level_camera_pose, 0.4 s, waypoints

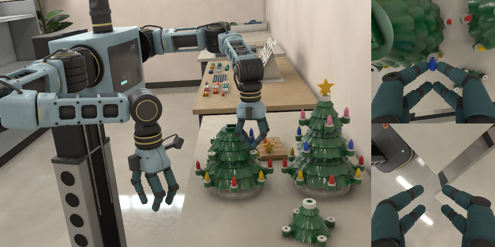R -106 442 753, 0 100 0, 66 0 -75, 27, tips 19 -22 131, 19 21 131, -19 21 130, -19 -21 130. L 162 451 1054, 1 100 0, 95 -1 -31, 10, tips 18 12 131, 19 -14 131, -19 -9 129, -19 7 129. Base. Camera 1406, -3 33 94, 100 9 0
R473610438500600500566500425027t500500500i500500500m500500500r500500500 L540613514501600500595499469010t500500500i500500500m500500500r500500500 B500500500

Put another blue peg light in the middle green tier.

L540617513501600500595499469000t500490496i500515493m500509496r500491496
